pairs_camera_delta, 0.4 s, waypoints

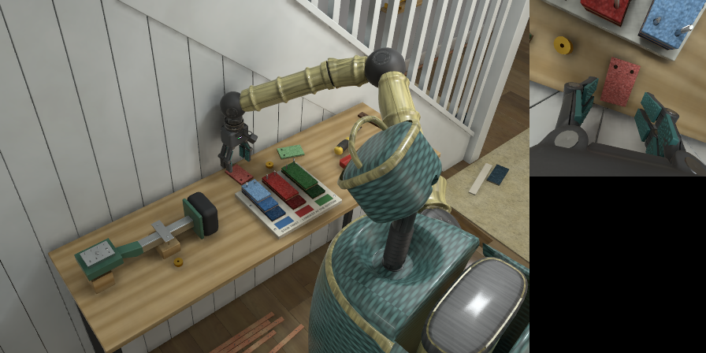R -100 -56 1872, 0 74 67, -73 46 -50, 72. Camera 1289, 1 -74 -68

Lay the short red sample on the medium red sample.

position x=+1 y=+33 z=+30
